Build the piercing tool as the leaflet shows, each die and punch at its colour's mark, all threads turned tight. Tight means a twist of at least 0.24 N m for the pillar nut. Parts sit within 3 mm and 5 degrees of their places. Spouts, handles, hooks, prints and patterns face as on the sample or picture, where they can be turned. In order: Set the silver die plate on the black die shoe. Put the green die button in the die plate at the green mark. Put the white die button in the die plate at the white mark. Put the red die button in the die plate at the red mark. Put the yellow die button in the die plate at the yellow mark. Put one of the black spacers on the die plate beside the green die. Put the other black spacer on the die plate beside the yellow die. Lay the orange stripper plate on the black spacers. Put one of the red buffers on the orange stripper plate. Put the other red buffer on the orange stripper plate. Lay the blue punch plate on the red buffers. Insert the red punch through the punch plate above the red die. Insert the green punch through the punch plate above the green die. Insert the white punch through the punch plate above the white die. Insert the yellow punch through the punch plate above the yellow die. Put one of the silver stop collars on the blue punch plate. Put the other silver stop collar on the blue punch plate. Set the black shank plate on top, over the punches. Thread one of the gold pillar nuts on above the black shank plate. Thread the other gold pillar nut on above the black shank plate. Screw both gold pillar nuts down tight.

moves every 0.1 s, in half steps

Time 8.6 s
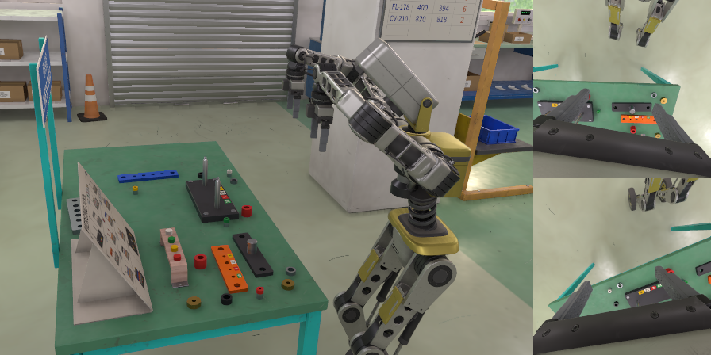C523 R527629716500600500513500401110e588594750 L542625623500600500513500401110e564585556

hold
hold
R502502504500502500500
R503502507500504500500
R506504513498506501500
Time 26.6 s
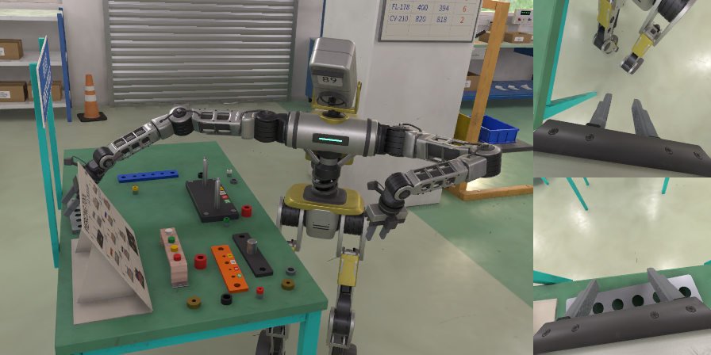C523 R337699632442577475460500592085e429630679 L588684587490594533596500530036e660620594

R476528487
R498532501
R514526507498500501500
R528516513
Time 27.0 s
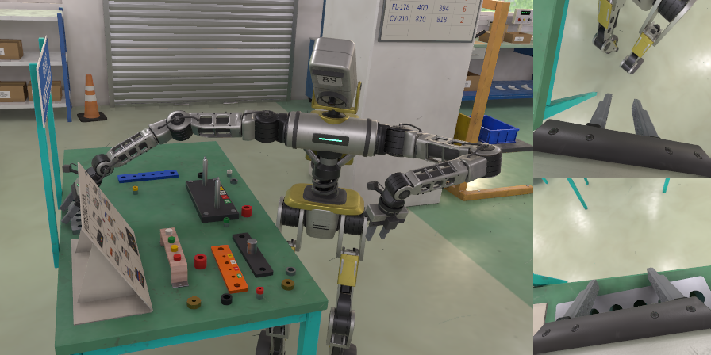C523 R337705632441577474460500592085e429633673 L588684587490594533596500530036e660620594

R540506519
R548504521
R552506521
R552506521
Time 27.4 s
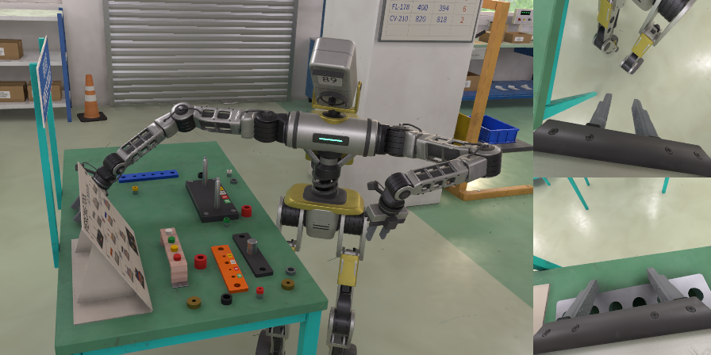C523 R346704636441576474460500592085e430629686 L588684587490594533596500530036e660620594

R553508523
R551508524
R551508524
R551510524
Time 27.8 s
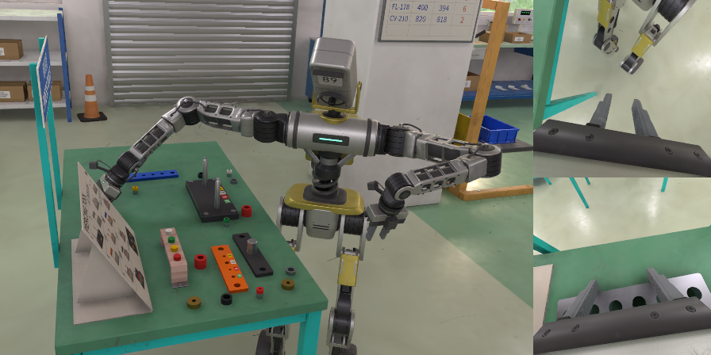C523 R355704640440576473460500591085e434626697 L588684587490594533596500530036e660620593

R553510523
R549510523
R543512520
R529510515
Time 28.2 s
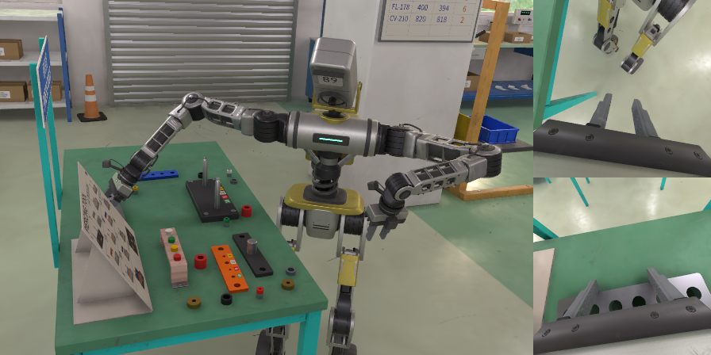C523 R365704644441576474460500592085e437624705 L588684587490594533596500529036e660620593

R515510508
hold
hold
R504492503503498496488
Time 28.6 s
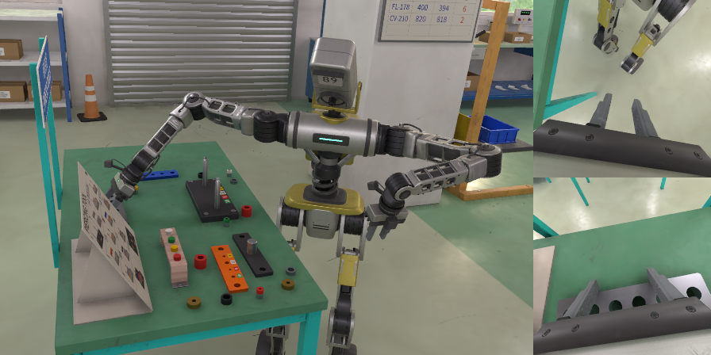C523 R366704645441576474460500591085e438624706 L588684587490594533596500529036e660620594

R505476502504492494500
R506472499506478490500e506482508
R509480500509464487500
R509488500510458484500
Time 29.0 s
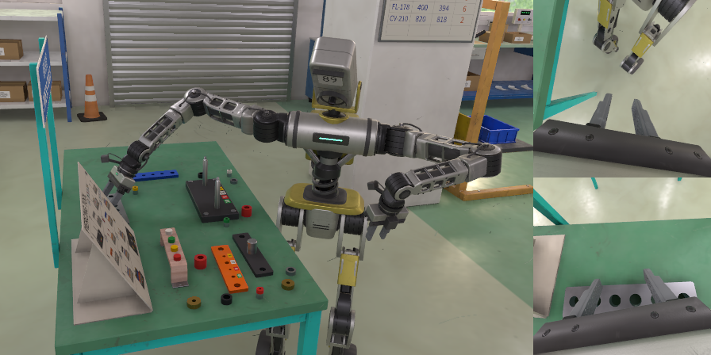C523 R368699645453582468443499582073e439620707 L588684587490594533596500530036e660620594

R511494499513452485500
R516496497515448484500
R520496499518442482500
R519496502523436483500
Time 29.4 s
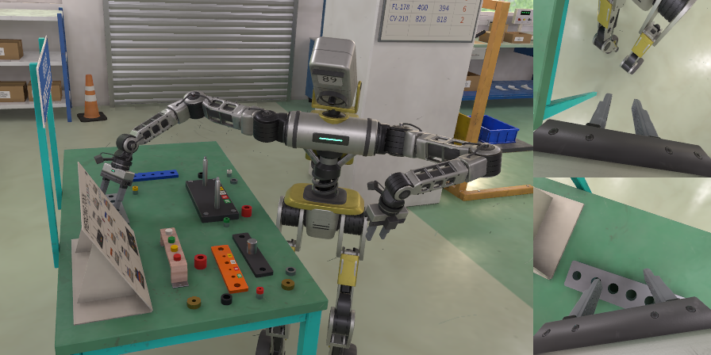C523 R371698645474590465419500559073e438623706 L588684587490594533596500530036e660620593

R518496505526432485500
R517498507529432491500e479516461
R516496510529432495500
R512496512530434497500
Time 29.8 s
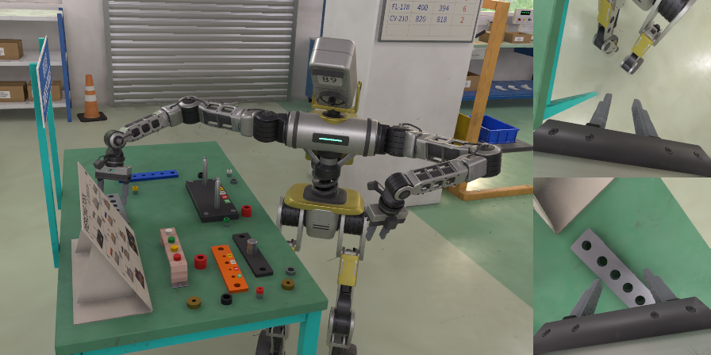C523 R375697647498598479400499506073e434626698 L588684587490594533596500529036e660620593

R511496513530436499500
R510496511529436504500
R506496508522448505500
R503496505515464504500
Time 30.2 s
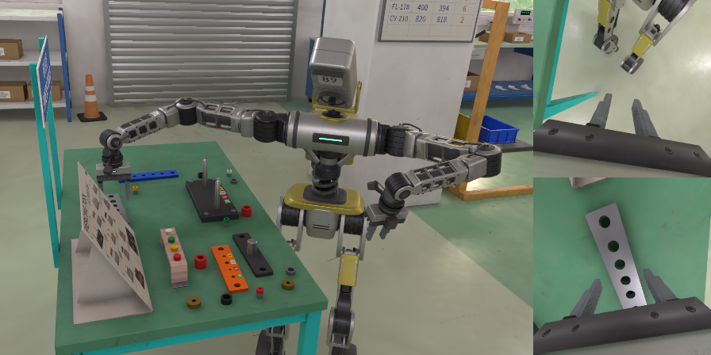C523 R376696649501600498406500465073e432625693 L588684587490594533596500530036e660620593

R501498502508480503500
R501500502
hold
hold
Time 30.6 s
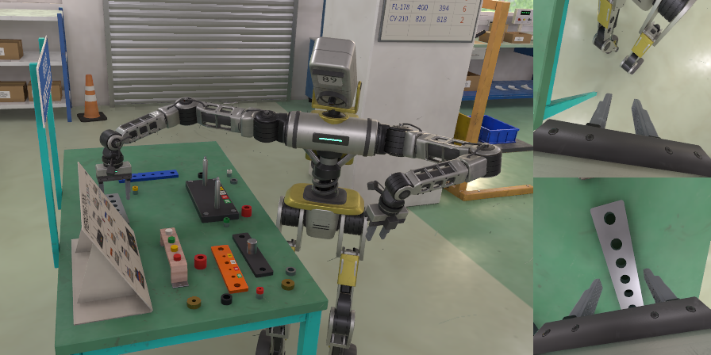C523 R376696649500600500409500460073e432625692 L588684587490594533596500530036e660620593

hold
R498512501
R498524501
R497536499501500502500
